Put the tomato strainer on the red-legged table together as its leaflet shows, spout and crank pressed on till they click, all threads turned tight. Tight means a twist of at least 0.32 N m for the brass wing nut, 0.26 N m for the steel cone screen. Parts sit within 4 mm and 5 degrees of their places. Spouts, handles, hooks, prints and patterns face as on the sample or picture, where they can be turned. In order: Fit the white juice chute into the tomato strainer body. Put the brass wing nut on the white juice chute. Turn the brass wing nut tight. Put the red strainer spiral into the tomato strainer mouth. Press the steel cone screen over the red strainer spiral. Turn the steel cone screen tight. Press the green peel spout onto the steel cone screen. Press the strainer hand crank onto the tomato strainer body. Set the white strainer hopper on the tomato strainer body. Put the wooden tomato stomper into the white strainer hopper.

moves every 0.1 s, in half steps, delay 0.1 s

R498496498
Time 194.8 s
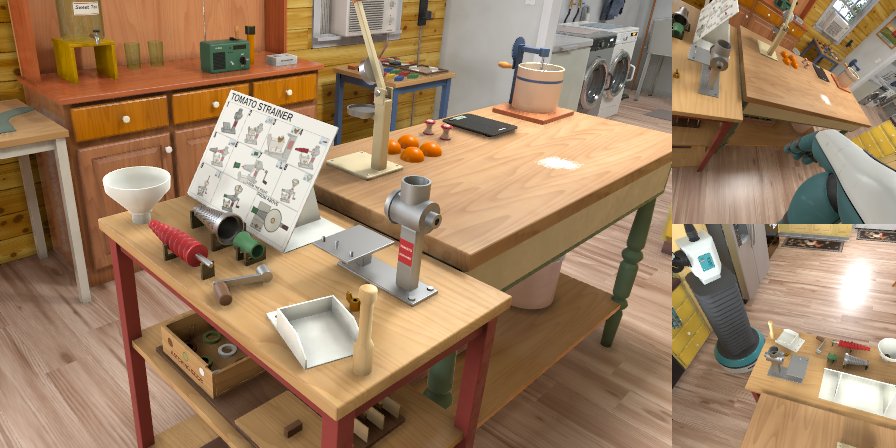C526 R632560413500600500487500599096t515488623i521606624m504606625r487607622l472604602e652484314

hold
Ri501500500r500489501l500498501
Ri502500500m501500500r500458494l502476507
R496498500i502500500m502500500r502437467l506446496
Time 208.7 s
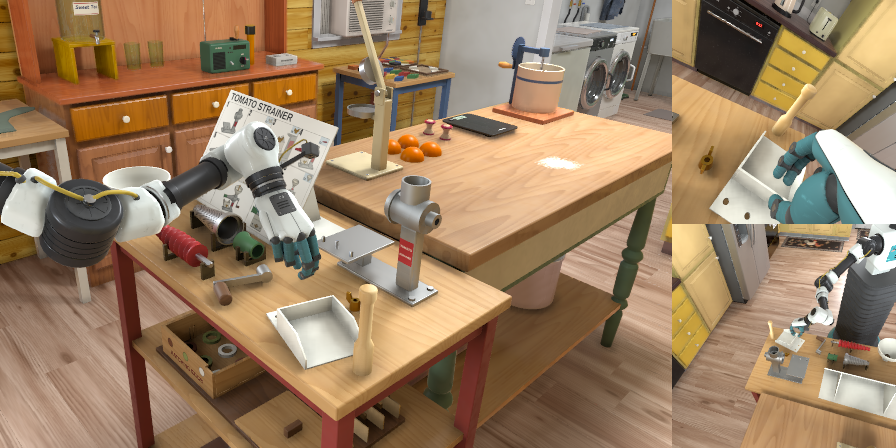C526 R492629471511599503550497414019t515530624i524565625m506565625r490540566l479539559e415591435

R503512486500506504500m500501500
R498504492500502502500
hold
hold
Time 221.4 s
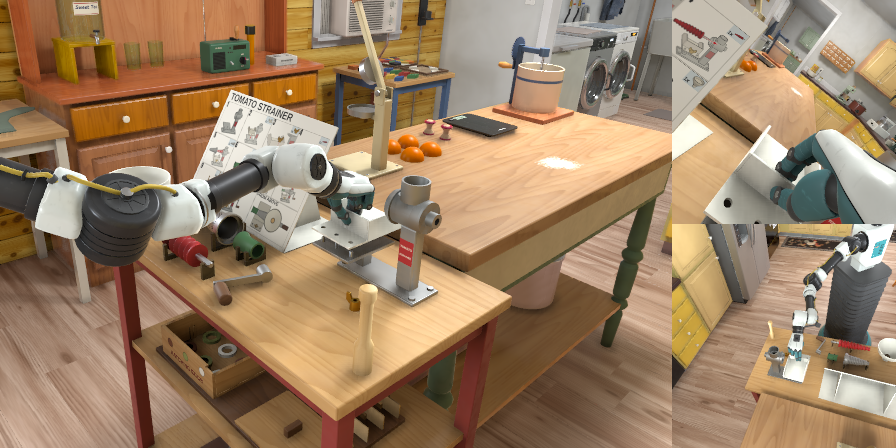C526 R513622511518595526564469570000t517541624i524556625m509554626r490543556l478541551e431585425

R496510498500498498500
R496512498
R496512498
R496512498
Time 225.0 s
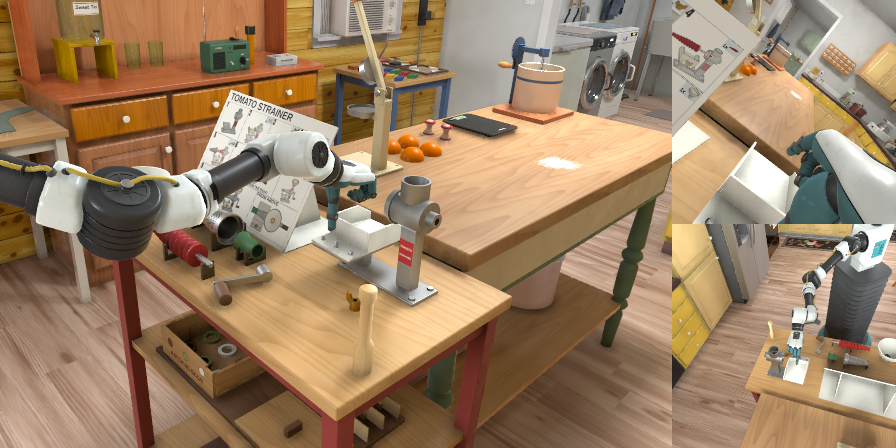C526 R514617511518595526563469571071t515489623i516606624m506544577r490540566l478539560e432582424

hold
hold
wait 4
R494496498498498500500t500502501i500499500
R488496496496496502500t501518502i500489502
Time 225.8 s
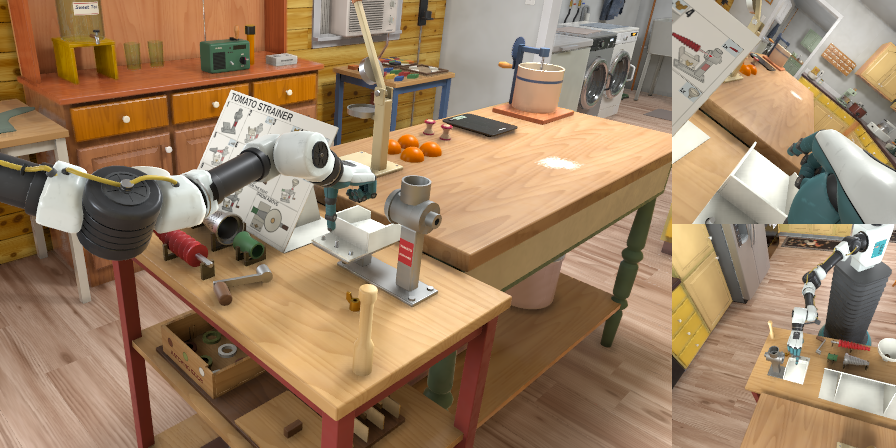C526 R514617511518595526563469571071t515488623i515606624m507543575r490540566l478539560e432582424

R480494493494492502500i500488501
R468492489488486504500i500485501
R457490482480480505500t500510499i500488500
R455492478476480505500t500512500i500488500
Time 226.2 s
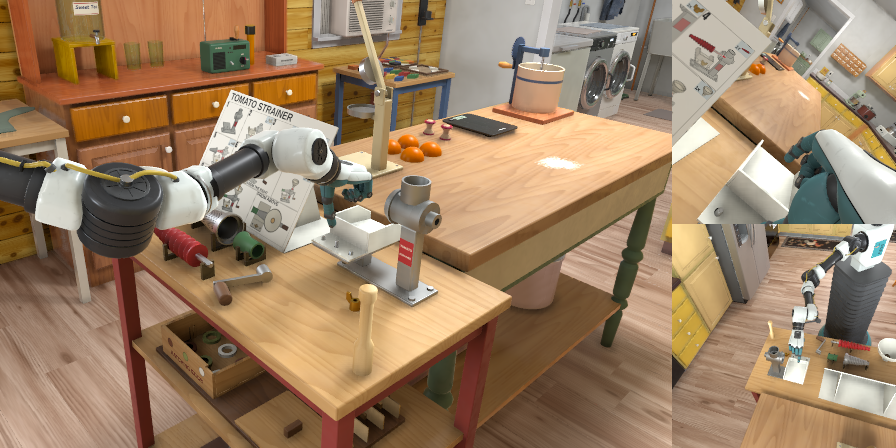C526 R510617510515597521559474576047t516505625i515592625m507543575r490540566l478539560e433579422

R459494474472484501500t500513500i500488500
R471496469470490495500t500510500i500488500
R481498463468494491500t500504499i500495499m500500499
R485500461466496489500i500496500m499500500
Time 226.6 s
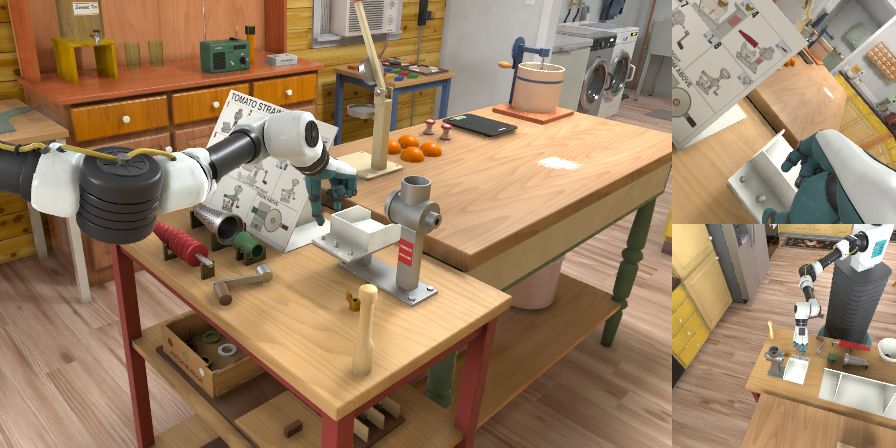C526 R503616504513599503550490586026t516519625i515576626m507543574r490540566l478539560e436571417

R488500459464498487500t500501500i500496500
R488502459464500487500t500510499i501487498m500500498r500500498l501501498
R488502459466500487500t500502500i500497499m501500500r500500501l501500500
R489502462468498487500t499499500i499503500m500500501r500500501
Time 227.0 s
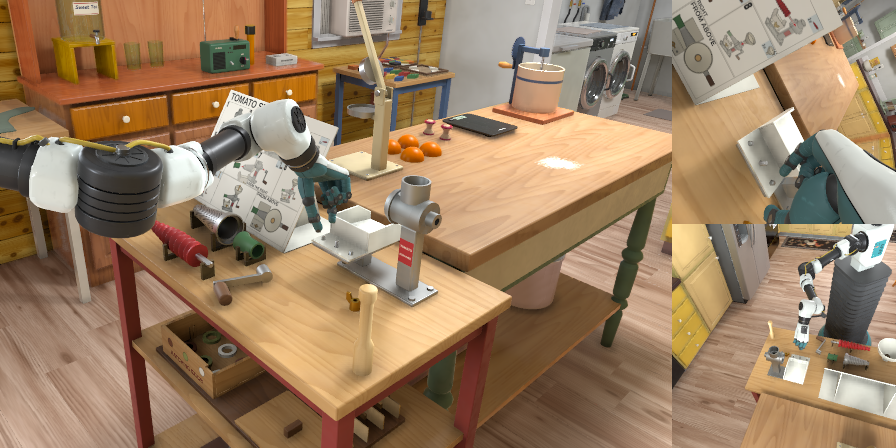C526 R501617495523595479548508587019t516523624i516569625m506543574r490540565l479539559e436570416

R499500462470500491500l500500501
R521502463480504501500
R541504468492508512500
R547504476501510516500
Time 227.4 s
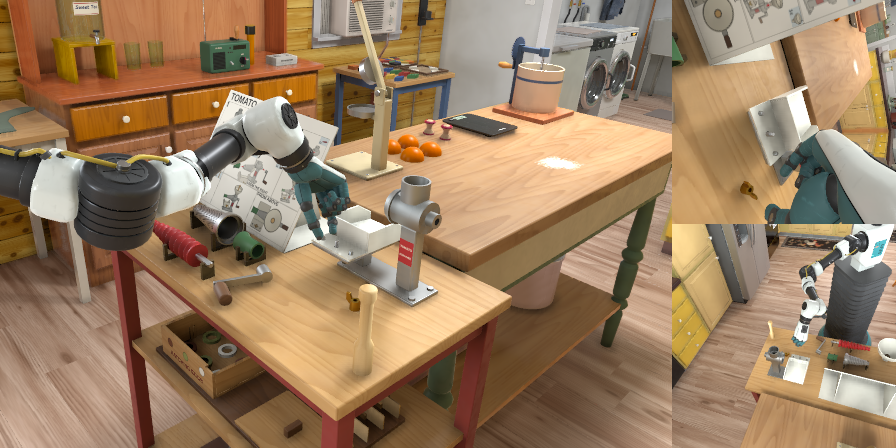C526 R503618487527588460549523584021t515522624i515572625m506543575r490540566l479539559e435576419

R545506484507510516500
R537506487511510516500
R525510487515514515500
R515514487520518511500
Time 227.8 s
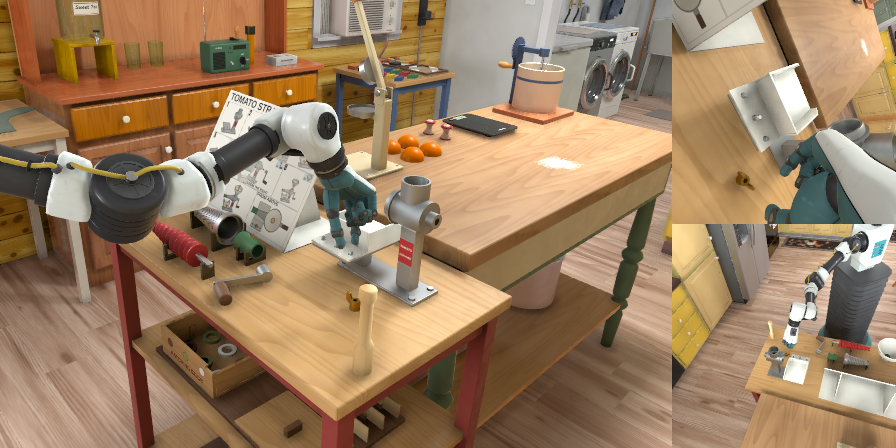C526 R513620483512592463552526581021t515522624i515572625m506543575r490540566l479539560e432580433

R509516486520518507500
R505516484522518507500
R503516486522520507500
R503516486522520507500
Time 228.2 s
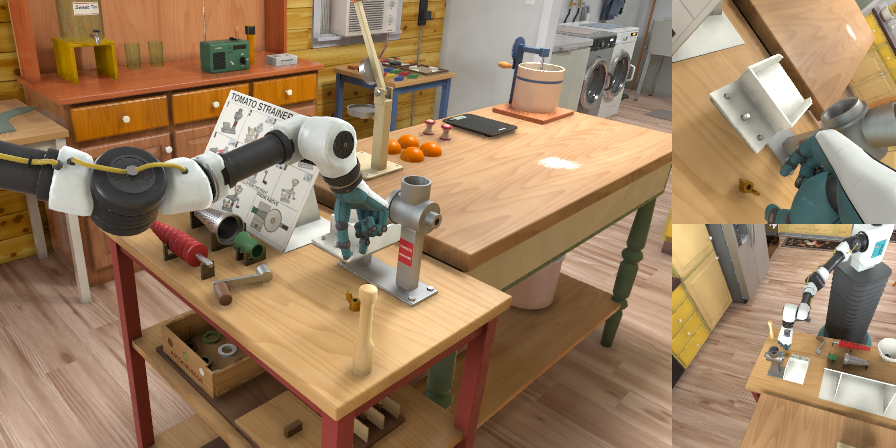C526 R515624482501597475561519577021t515522624i515572625m506543575r490540566l479539560e433578432

R500518488522518507500
R501518486522518507500
R501520486524520509500
R501518486524520507500
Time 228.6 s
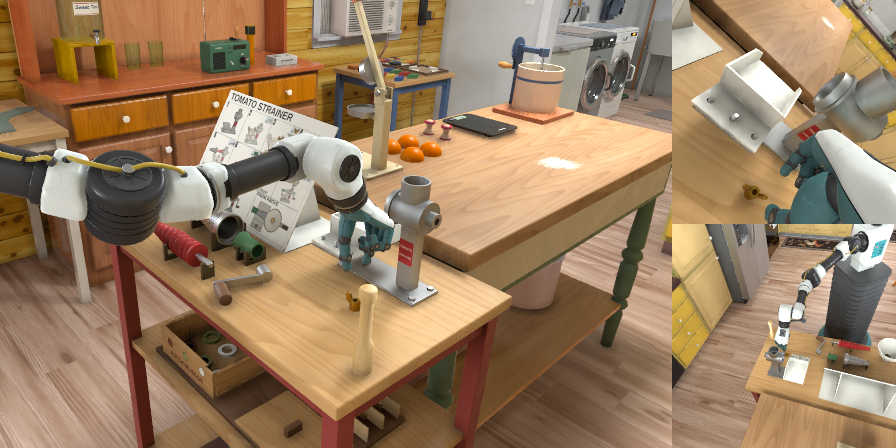C526 R516629480493599491570511570021t515522624i515572625m506543575r490540566l479539560e434576424

R501518486522518507500
R501518486522518507500
R498518488522520509500
R498520488522518509500
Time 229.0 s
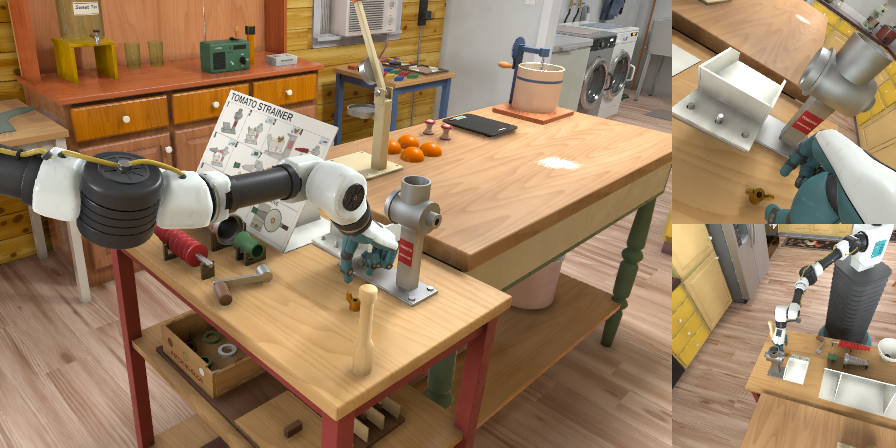C526 R518634478488599509579504561021t515522624i515572625m506543575r490540566l479539560e435574418

R498518488520518507500
R498516488518516505500
R496508490514512505500
R494504494508506502500
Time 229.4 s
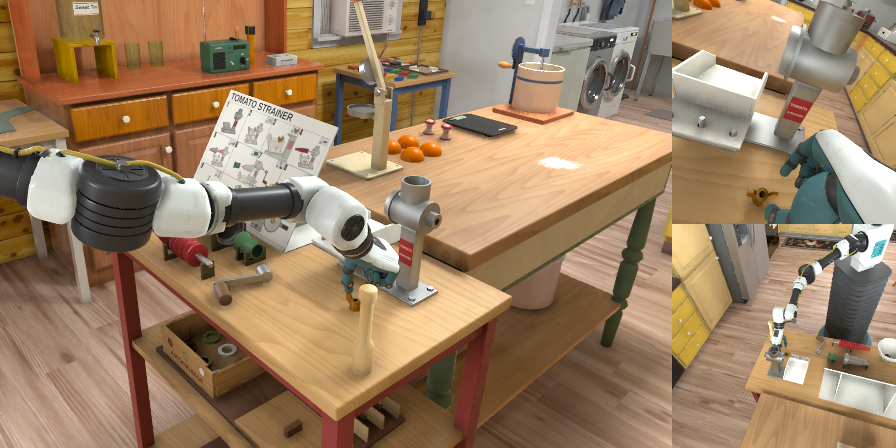C526 R519639477484595526586501550021t515522624i515572625m506543575r490540566l479539560e435574415

hold
R492496498500502500500
hold
hold
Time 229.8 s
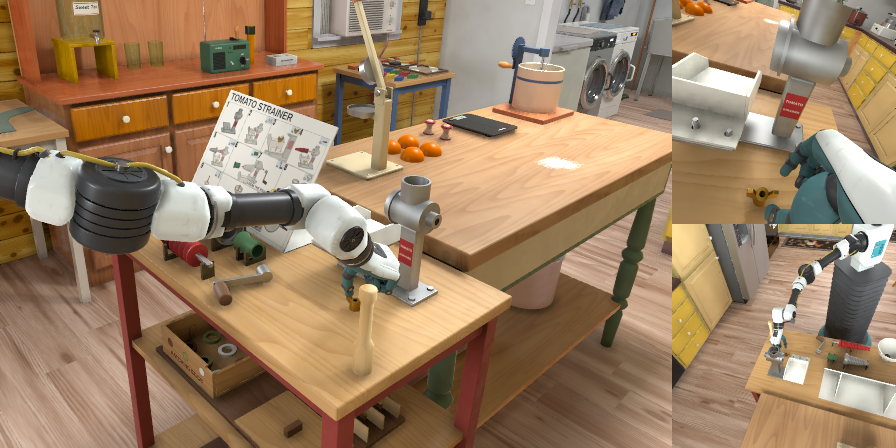C526 R519640476484594530588500547021t515522624i515572625m506543575r490540566l479539560e435574414

R490506504
R486520507
R484528509
R488524510
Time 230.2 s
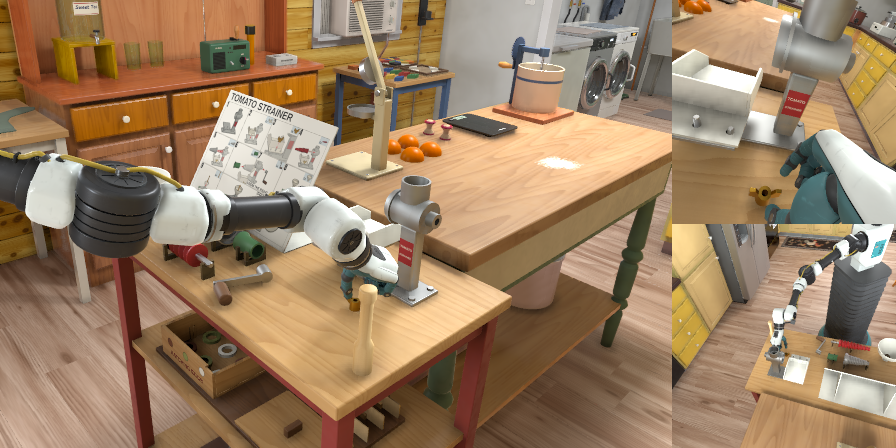C526 R518643477484594530588500547021t515522624i515572625m506543575r490540566l479539560e434577415

R488520508
R488518506t500505500i500496500
R490510504
R490506502
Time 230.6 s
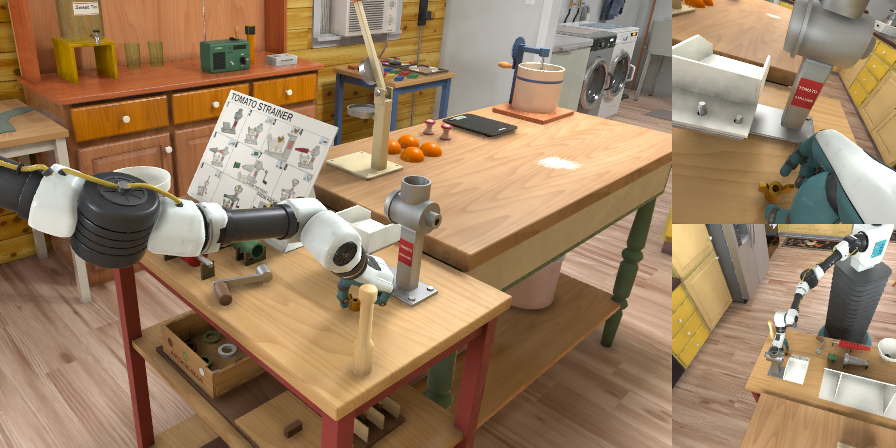C526 R517648479484594530588500547020t515523624i515571625m506543575r490540566l479539560e432582419

Rt500503500i500496500
Rt500503500
Ri500496500
Rt500503500i500496500
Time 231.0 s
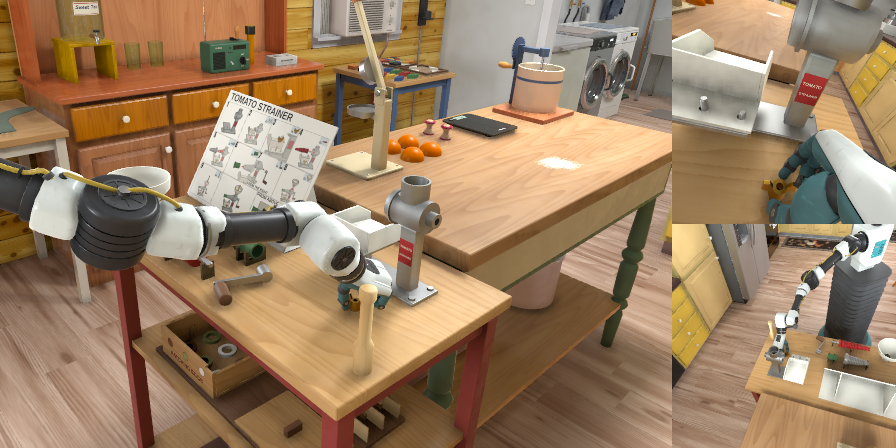C526 R517650479484594530588500547012t515528624i515567625m506543574r490540566l479539560e432583420

R494494500t500503500i500496500
Rt500503500i500496500
Rt500503500i500496500
Rt500499500i500499500
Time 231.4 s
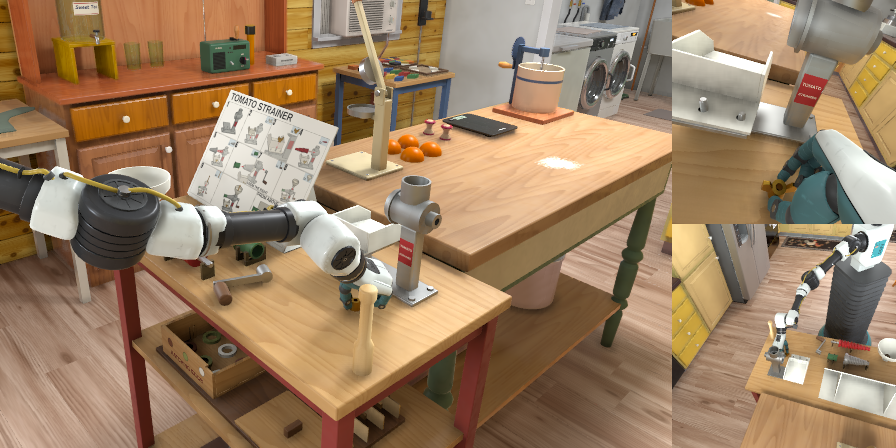C526 R517650480484594530588500547007t515531624i516563625m506543574r490540566l479539560e432583420

Rt501506498i501493498m500500499r500500499l500500499
R492494498t501514496i502486495m500500497r500500497l500500497
R492490498t502519494i503482493l501500497
R492482498m500500497r500500497
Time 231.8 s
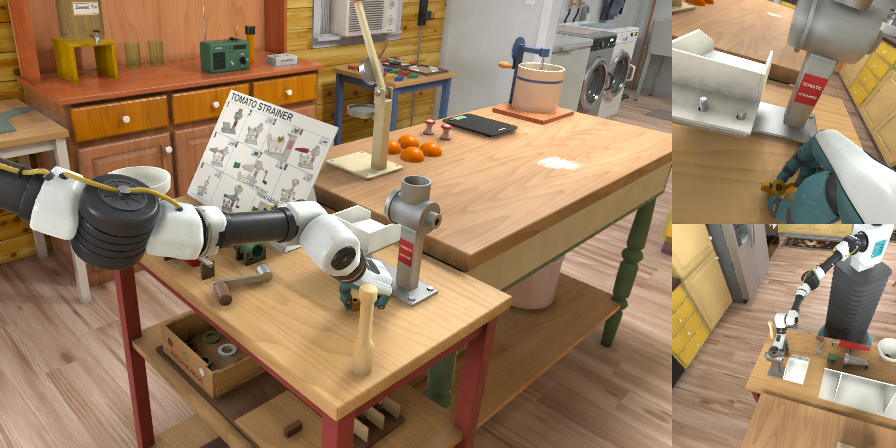C526 R517650480484594530588500547005t515532624i516560625m506543573r490540565l479539558e432583420

R494472498t502519494i503482494m500500497r500500497l501501498
R494462498m500500497r500500497l500500498
R494458498m500500497r500500497l500500498
R492458498i503482493m500500497r500500497l500500498
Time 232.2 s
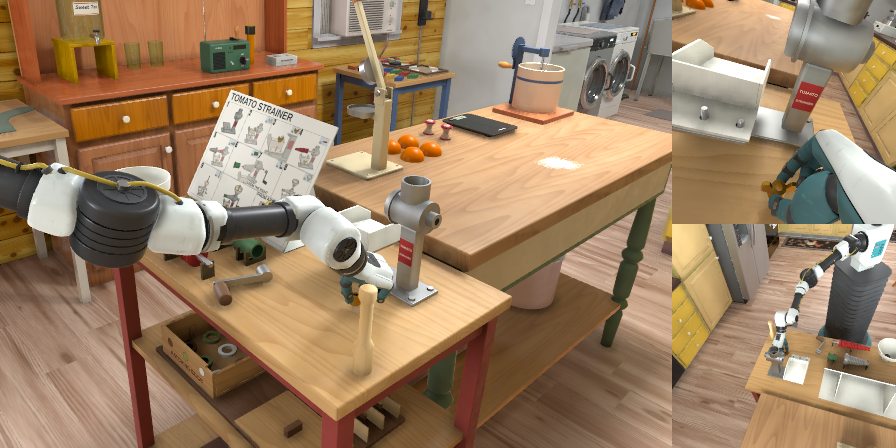C526 R517646480484594530588500547004t515533624i516560625m506544570r490540561l479540555e433580417

R492468500502498500500
R492478500m500500497r500501498l500501498
R494488498500500500500
Rm500500497r500501498l500501498
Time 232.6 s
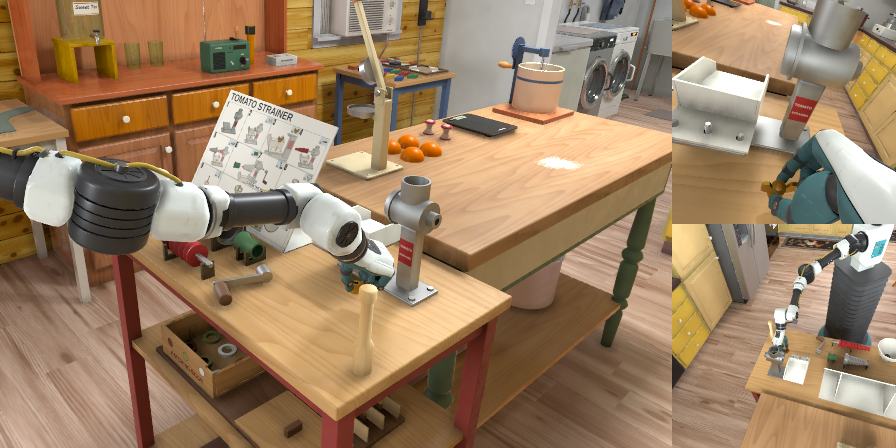C526 R517640480484594530588500548004t515533624i516560625m506544566r490540558l479540553e435574413

hold
hold
Rm500501499r499501499l500501500
R492494498
R490494498
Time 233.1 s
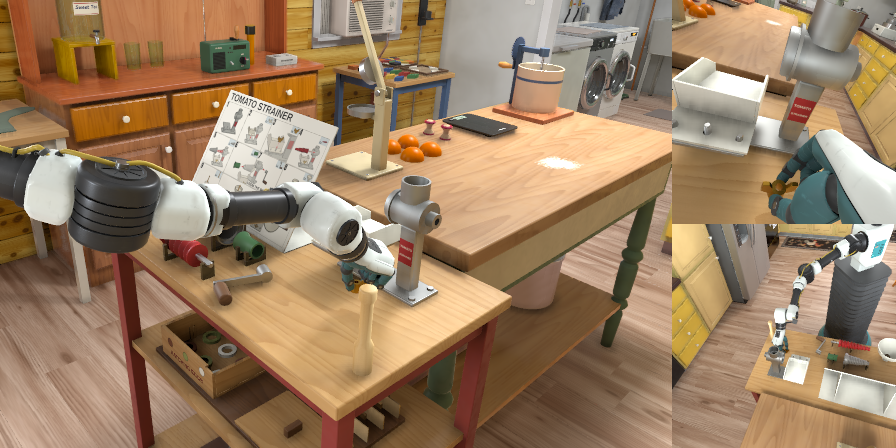C526 R517640480484594530588500548004t515533624i516560625m506544563r490541556l478541551e435574413

R490492498r500502499
R490494498
hold
hold
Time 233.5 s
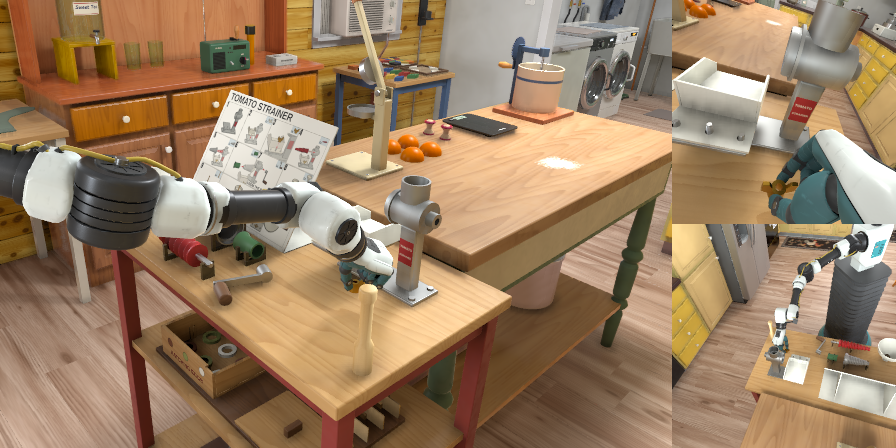C526 R516640480484594530588500548004t515533624i516560625m506545563r490543556l478542551e435572412

R500488498502506500500
R506482496504512502500
R516472497504520506500
R522464501506528508500
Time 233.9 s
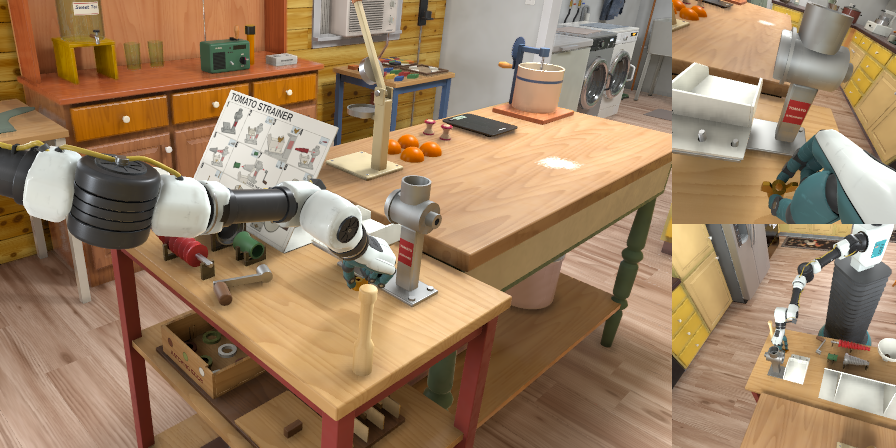C526 R518638479484593532590501543004t515533624i516560625m506545563r490543555l478542551e435572413

R515458515502534510500
R505454524496536510500
R493454534492536506500
R483460539490536504500
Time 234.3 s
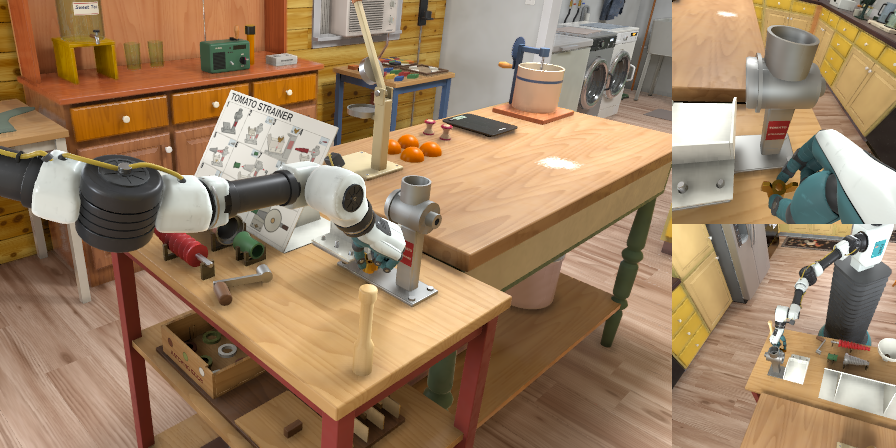C526 R523630483486592536598508519004t515533624i516560625m506545563r490543555l478542551e435575418

R474470541492536500500
R470478543492536498500
R469482539494536496500
R467484537496538494500
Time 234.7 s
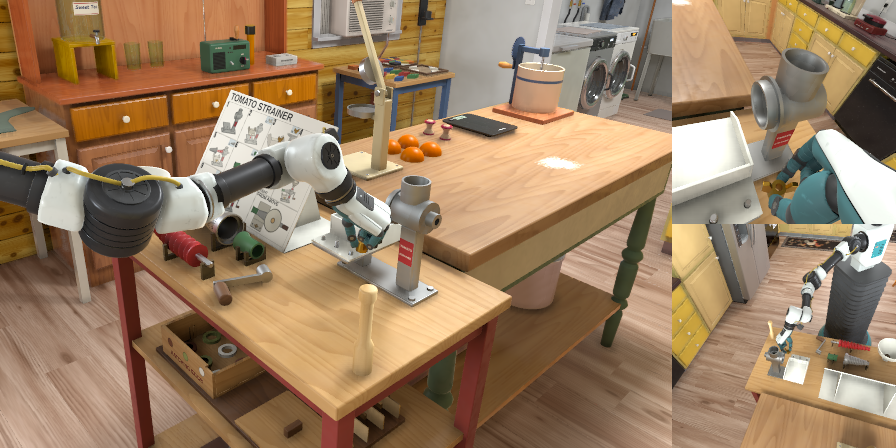C526 R518625492495594533599508492004t515533624i516560625m506545563r490543555l478542551e432581425

R467486529498538492500
R467486527500536492500
R469486527500536492500
R469488525500536492500
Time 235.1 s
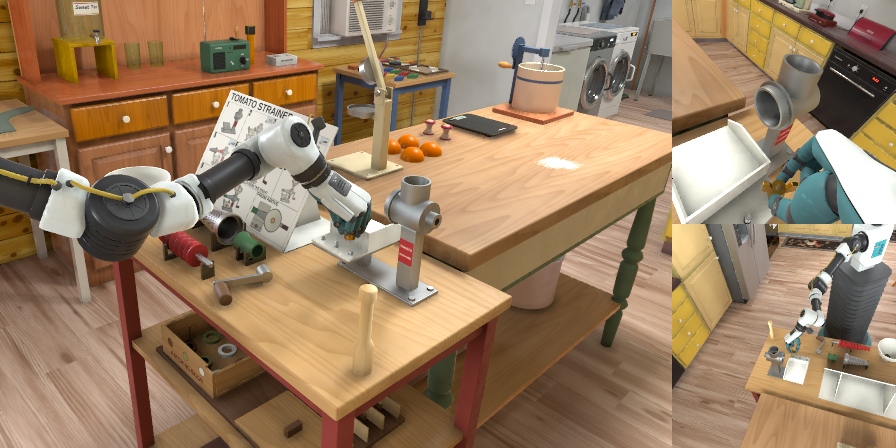C526 R513622499509595531594503465004t515533624i516560625m506545563r490543555l478542551e427589434

R469490525500536492500
R473494523500534494500
R479504515500524496500
R486512507500512496500
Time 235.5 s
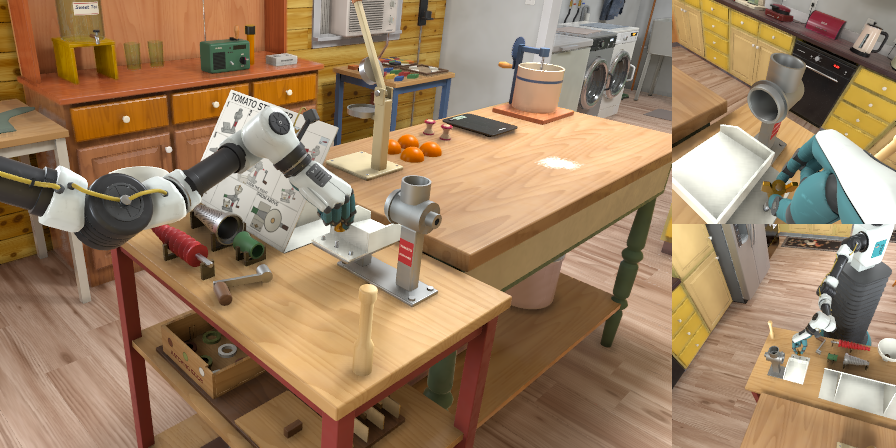C526 R508621505521594528582499443004t515533624i516560625m506545563r490543555l478542551e421593447

R494514500
R498512496
R498504496502500500500
hold
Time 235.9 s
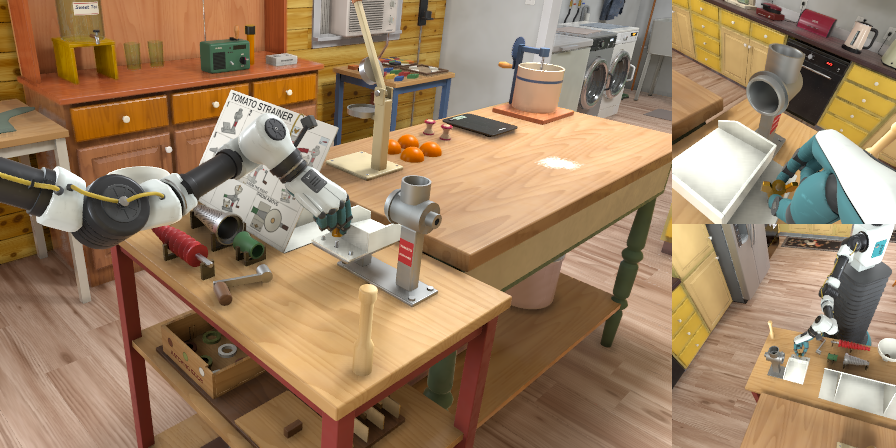C526 R507625505523593527580498440004t515533624i516560625m506545563r490543555l478542551e418594450

R496494498
hold
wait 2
R500496498
hold
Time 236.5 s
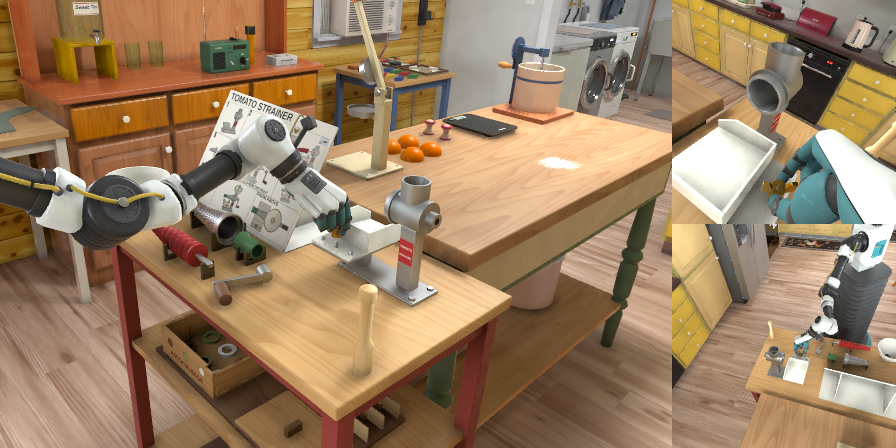C526 R507625505523593528580498440004t515533624i516560625m506545563r490543555l478542551e418595450

R500496498
hold
hold
hold
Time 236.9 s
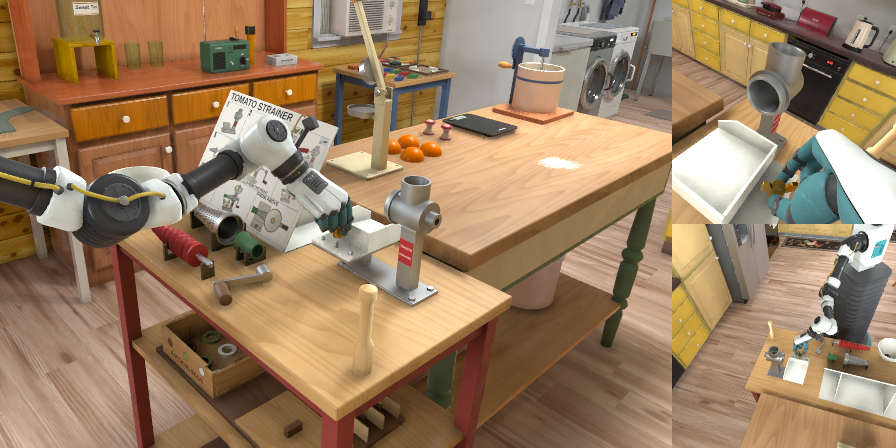C526 R508625505523593528580498440004t515533624i516560625m506545563r490543555l478542551e418594450

R496498498
R494502498498500500500
R494506498
R494508498
R496510498
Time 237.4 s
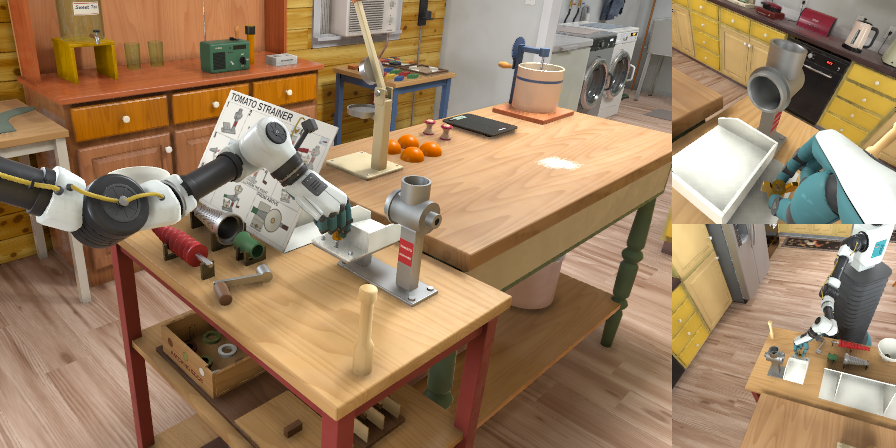C526 R507627505523594527580498440004t515533624i516560625m506545563r490543555l478542551e418594451

R496510498
R496508498
R496506496
R498504496
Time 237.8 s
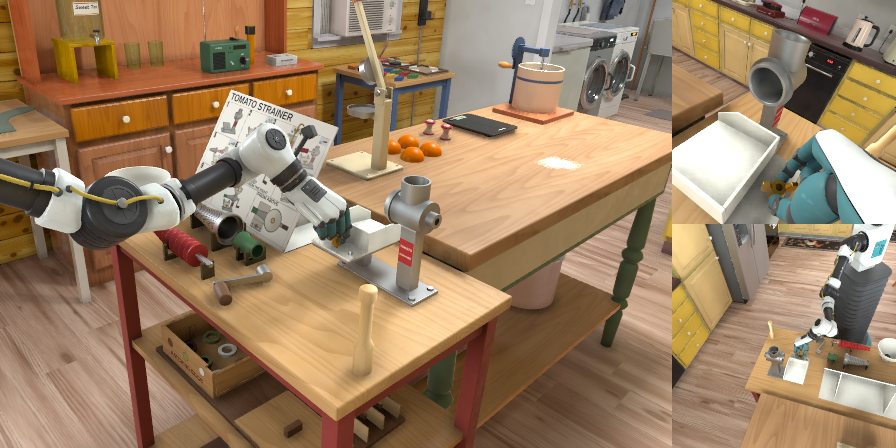C526 R507630505523594527580498440004t515533624i516560625m506545563r490543555l478542551e417595451

hold
R496498498
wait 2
Rt501514496i502486495
R496496498t501505499i501495499
Rt500499500i500501500
Rt500497500i500503500
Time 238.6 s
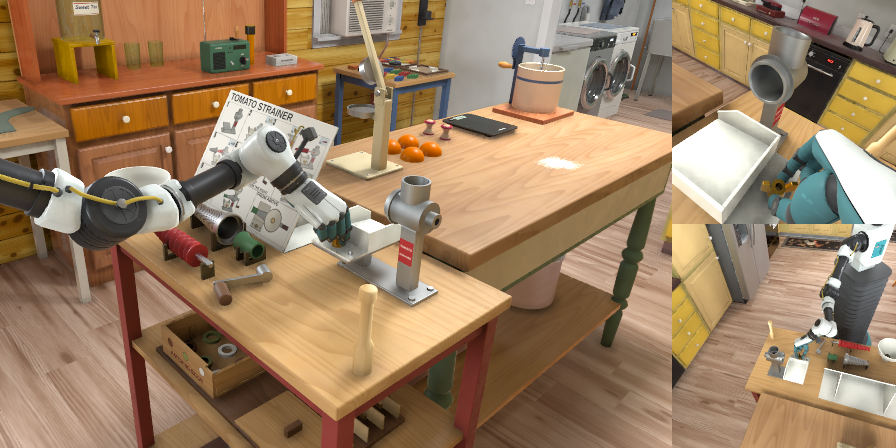C526 R507630505523594527580498440005t515532624i516561626m506545563r490543555l478542551e417596451

Rt500495500i500504500
Rt500492500i500508500m500498503r500498504l501498503
Rt500494500i499507500m500497505l500499503
Rt500497500i499504500m500499507r500498507l500498505
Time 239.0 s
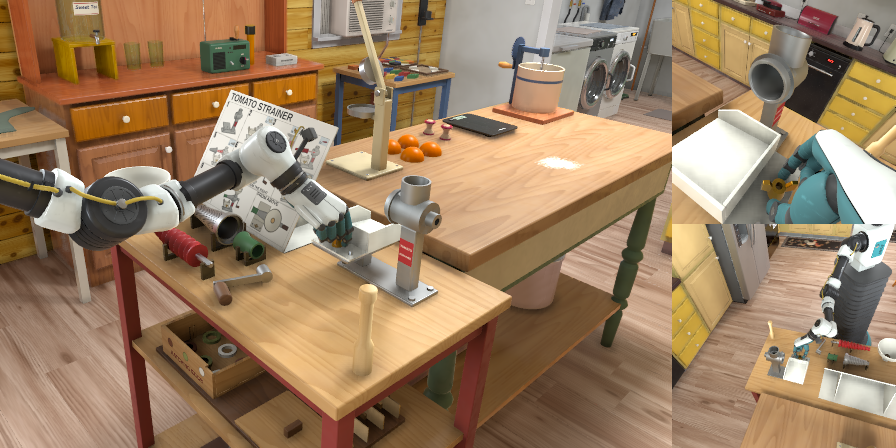C526 R507631505523594527580498440015t515526624i516568626m506543565r490542558l478541553e417596451

Rm500500506r500500504l500499503
Ri500499500m500500503r500500502
Rm500500502r500500502l501500502
Rm500500502
Rr500500502
Rm500501502r500500502l500500502
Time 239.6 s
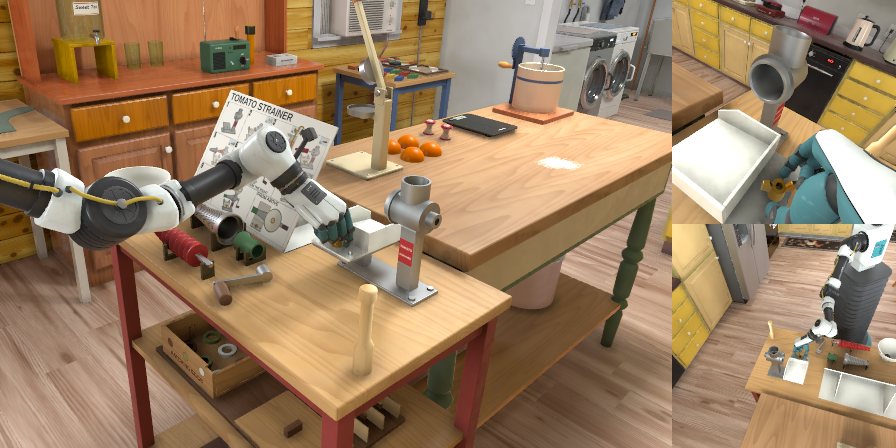C526 R507630505523594527580498440017t515524624i515570626m506542572r490541564l479539558e417596451

hold
Rr500499501
R496494496m500501501r500499501
R494488496
R492480494
R490468490
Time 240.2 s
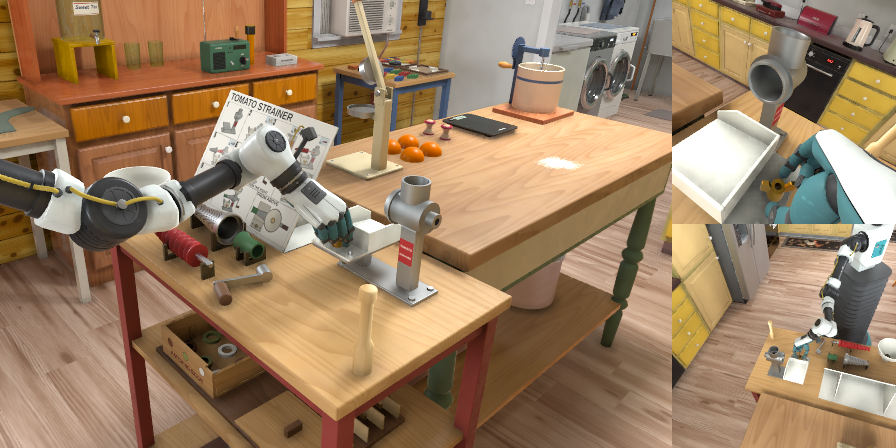C526 R507630505523594527580498440017t515524624i515570626m506544574r490540566l478539560e417596450

R489458486
R487450483
R485452483
R486460487
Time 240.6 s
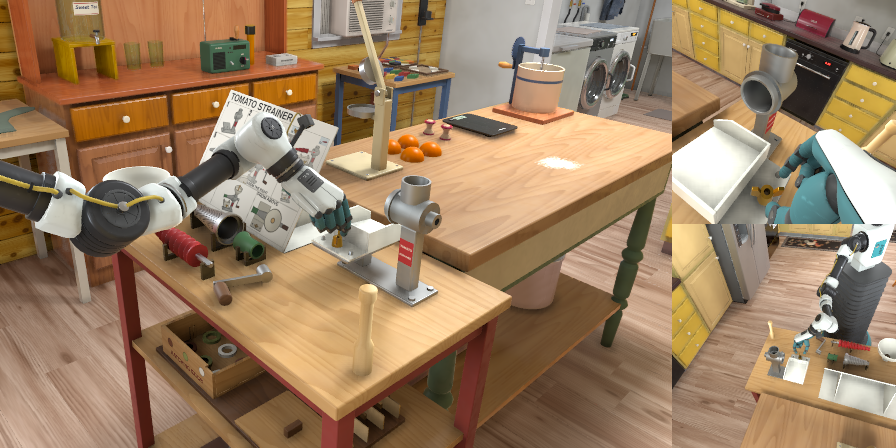C526 R505622503523593527580497440017t515524624i515569626m506544574r490540566l478539560e420595446

R492472492
R494484496
R496492498
hold
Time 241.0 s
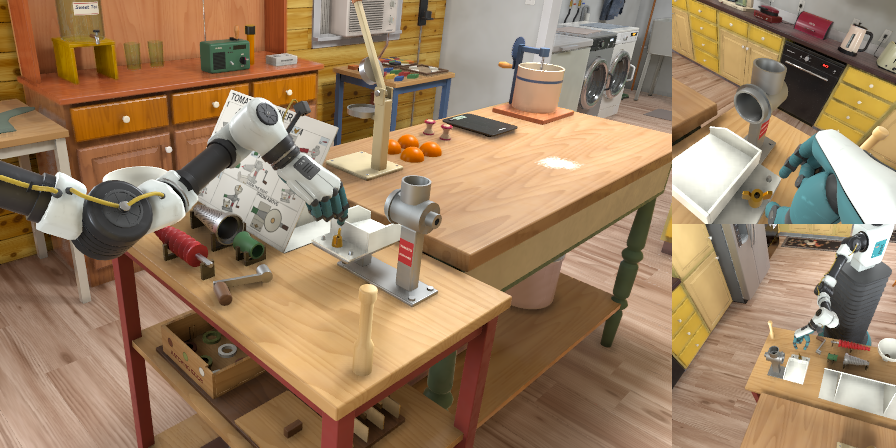C526 R504617501523594527580498440017t515524624i515569626m506544574r490540566l478539560e422594443

hold
Rt504502500i500503500m500500501
Rt528515497i500519500m499502517r500500505l500500501
Rt547535485i502546491m497527545r498510535l499500516
Rt546552469i505560479m495579544r494552553l493522540
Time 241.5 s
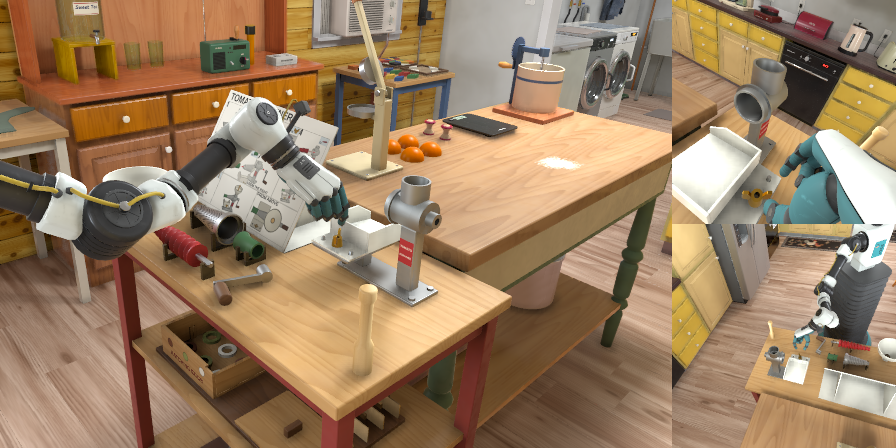C526 R504617501523594527580498440016t524528624i515575626m506543579r490540567l478539560e422594443

Rt520559457i508551474m499605507r493596530l483565536
Rt494549462i509524484r495588500l482580508
Rt486528478i507508493l485558485
Rt492509493i502498502m501506495r500513490
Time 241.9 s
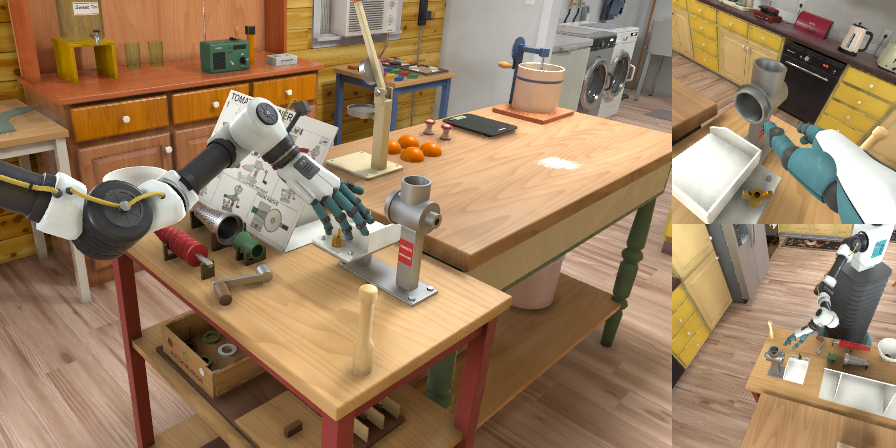C526 R504617501523594527580498440033t568593581i523639602m503644611r483626614l463598603e422594443

Rt497493507i495478517m500484512r500497502l498504496
Rt495479513i491445527m499430519r502451516l502484511
Rt484465513i493422519m501400487r505411494l512440513
Rt472457502i498433505m502418459r506416461l519422483
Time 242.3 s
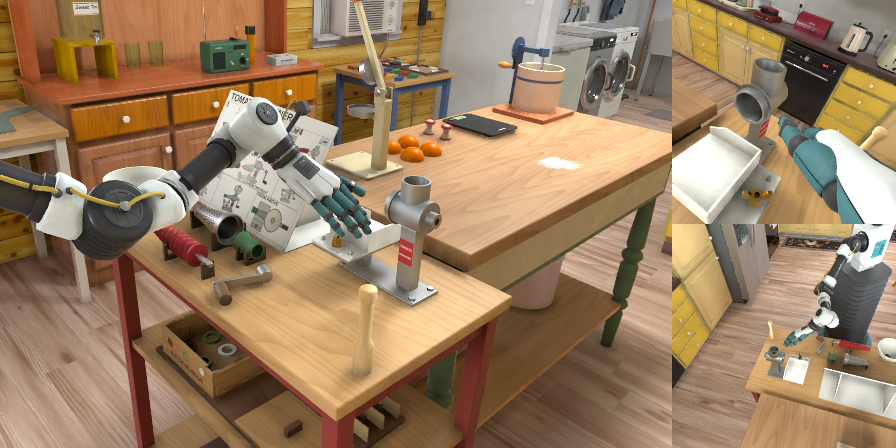C526 R504617501523594527580498440011t556594582i520616620m504625621r483624614l458616591e422594443

Rt471462494i500462497m503463457r506455447l515442463
Rt480476495i501486497r502489466l510479462
Rt491491496i500496499m501498493
Rt496497497i500496499m500500495l501500493
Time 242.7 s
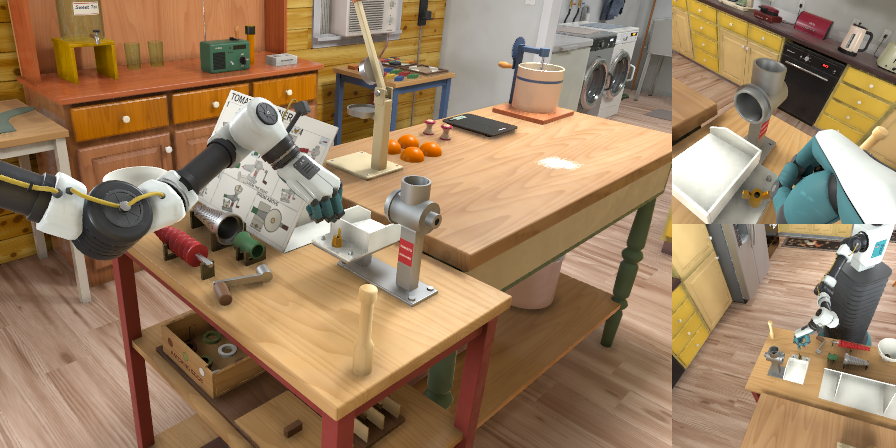C526 R504617501523594527580498440000t526548583i517552626m506543580r490541569l477539566e422594443

R498494498498498500500t498498499
R500492498496490498500t498498499
R502488500492478496500t499499499
R504486502488466492500
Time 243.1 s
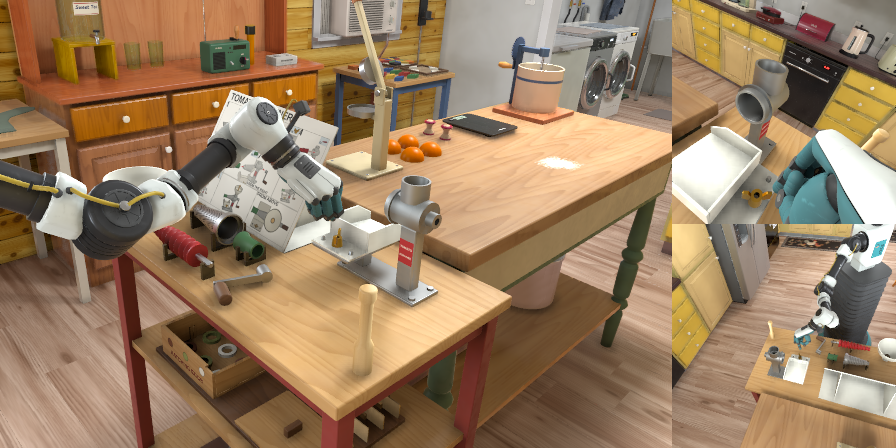C526 R504616501523594526582496442000t521544581i517548625m506543575r490540566l478539560e422594442

R506482502486456491500
R506482502484452489500
R504482502480452489500
R502486500478450489500
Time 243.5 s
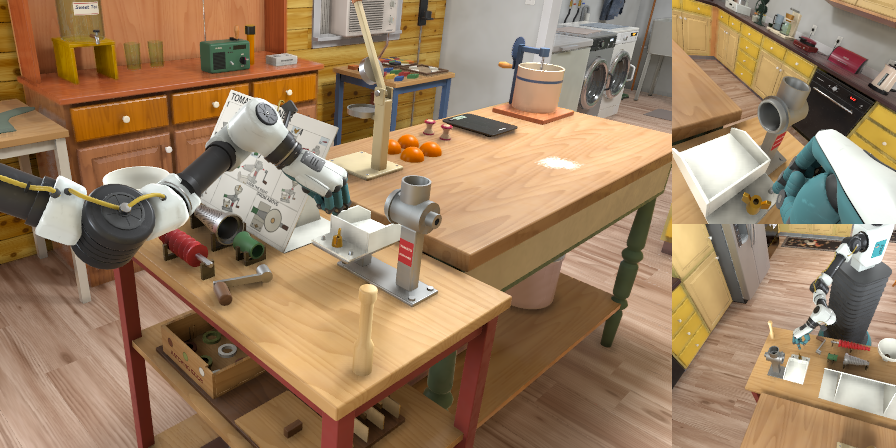C526 R505614502521595523594486469000t521544580i517548625m506543575r490540566l478539560e426592434

R498490498478452489500
R496494498476452489500
R494498498474452489500
R494500498474454489500
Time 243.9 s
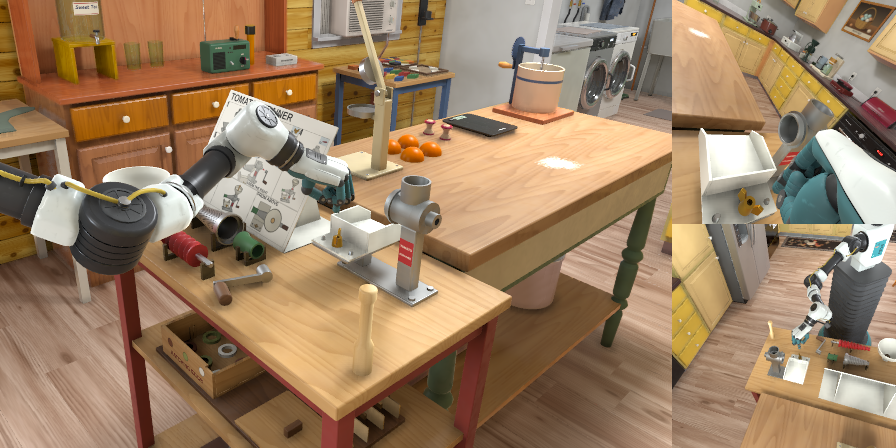C526 R506613502522596514597477508000t521544580i517548625m506543575r490540566l478539560e430587423

R496502500476452491500
R500504504478450491500
R508510504482450491500
R514520505488450494500
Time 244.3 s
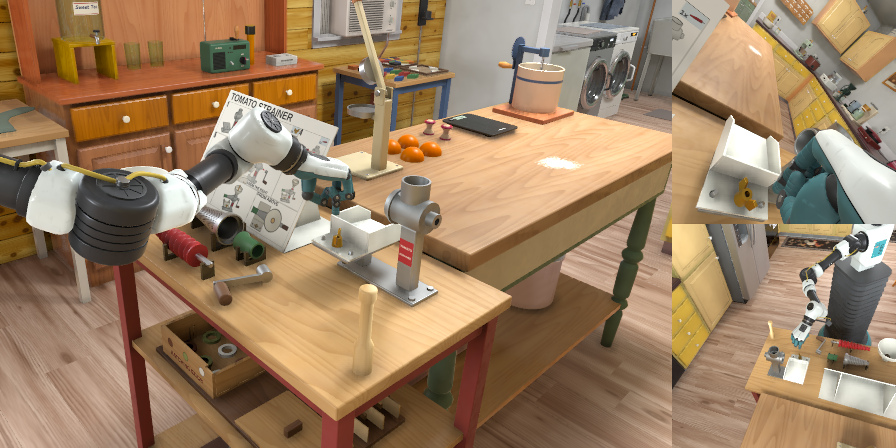C526 R506614502526596505585474546000t521544580i517548625m506543575r490540566l478539560e434579416

R520530503494452496500
R526536499500460498500
R520530499504474498500
R506512498
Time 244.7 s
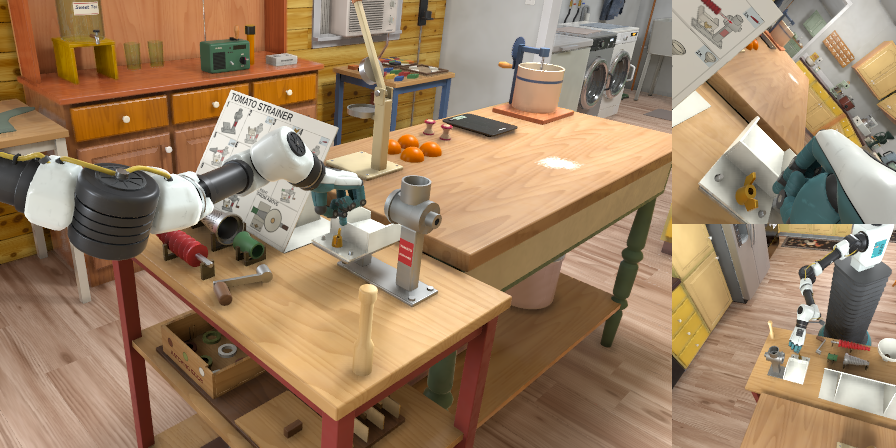C526 R511621503527596509564475573000t521544580i517548625m506543575r490540566l478539560e434578415

R498500498
hold
R496496498500500500500
R496496498
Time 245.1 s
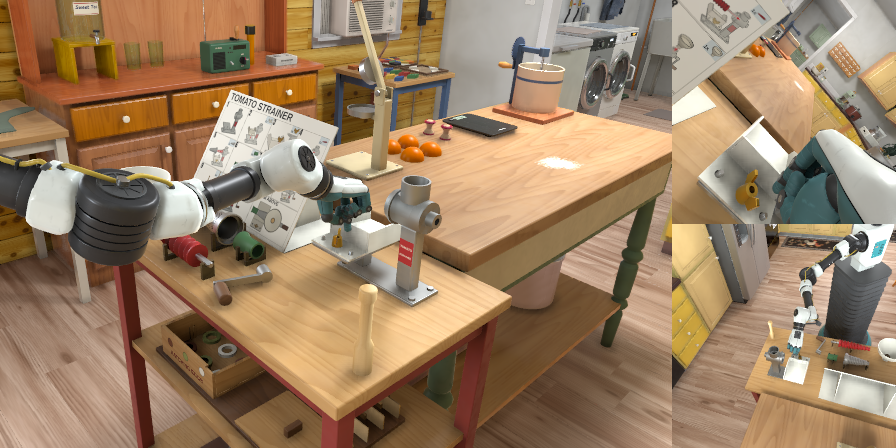C526 R512623503527595511560474576000t521544580i517548625m506543575r490540566l478539560e433579416

hold
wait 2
R494496498
hold
hold
